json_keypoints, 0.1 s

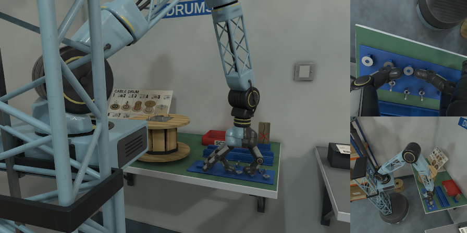R 530 -324 840, -1 2 -100, -13 99 2, 25, tips 0 -26 158, 30 125 157, 0 22 160, -30 124 157. Base. Camera -392 -372 1231, 93 30 -20, 30 -95 -1
{"arm": {"points": [530.8, -326.3, 960.0, 532.9, -346.2, 839.6, 527.2, -301.6, 840.5], "thumb": [0.0, -26.0, 157.9], "index": [30.3, 124.6, 156.9], "middle": [0.0, 22.3, 160.0], "ring": [-30.3, 124.3, 157.1]}, "base": [0.0, 0.0, 0.000]}

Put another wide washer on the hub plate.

{"arm": {"points": [531.0, -326.3, 957.2, 532.8, -342.6, 836.8, 528.0, -305.3, 837.6], "thumb": [0.0, -23.6, 157.8], "index": [30.3, 123.8, 157.7], "middle": [0.0, 17.3, 160.0], "ring": [-30.3, 124.3, 157.0]}, "base": [-0.1, 0.0, 0.000]}
